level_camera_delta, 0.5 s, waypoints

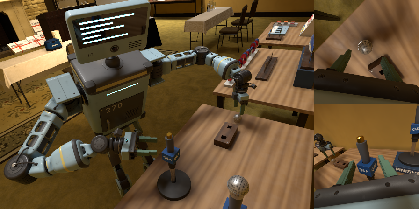R -71 558 585, 99 12 -2, -2 0 -100, 60. L 419 718 1015, 0 100 -1, 7 -1 -100, 77. Base. Camera 1600, -6 53 85, 99 11 0

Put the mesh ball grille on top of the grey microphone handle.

R559505506500500498500 L503567504501499500500 B500500500
